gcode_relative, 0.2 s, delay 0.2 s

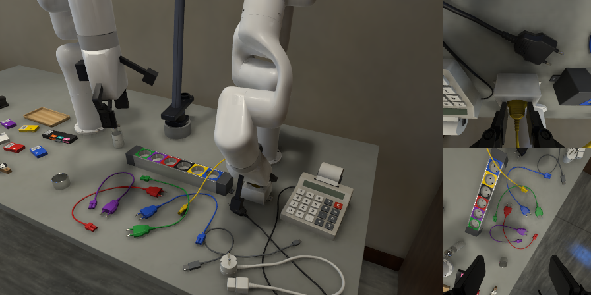R 389 37 1057, 0 4 -100, 96 28 1, 89. L 274 349 852, -57 10 -82, -16 -99 -1, 29. Camera 945 458 1390, -80 -24 -55, -29 96 0

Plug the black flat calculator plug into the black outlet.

T2 G91 G1 X2.2 Y-0.4 Z3.0 A0.0 B0.0 C0.0 S42.7
